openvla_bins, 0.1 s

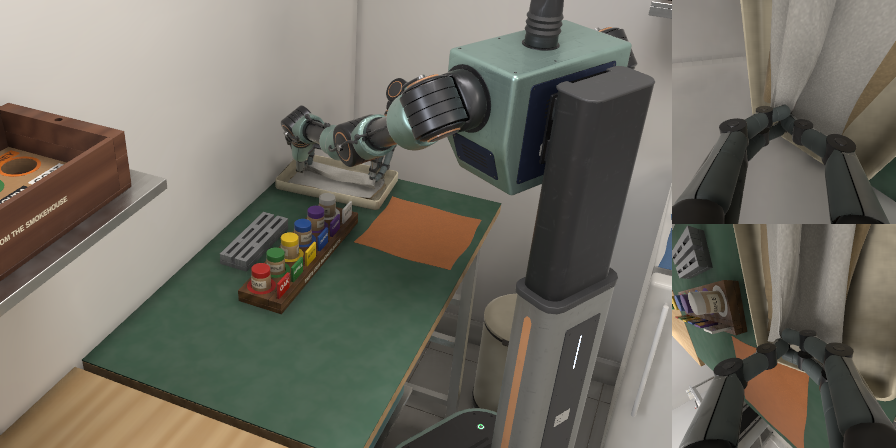R 101 -131 2161, -34 94 -4, 32 16 93, 0, tips 0 -4 142, 12 6 145, -12 4 145. L -85 -174 2225, 3 32 95, -27 91 -30, 0, tips 0 6 143, 12 -2 145, -12 -5 146. Base. Camera 1106, 2 -84 -54

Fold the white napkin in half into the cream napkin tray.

128 128 128 128 128 128 0 128 128 128 128 128 128 128 128 128 128 128 128 128 128 128 18 128 136 131 128 119 130 128 120 130 128 128 128
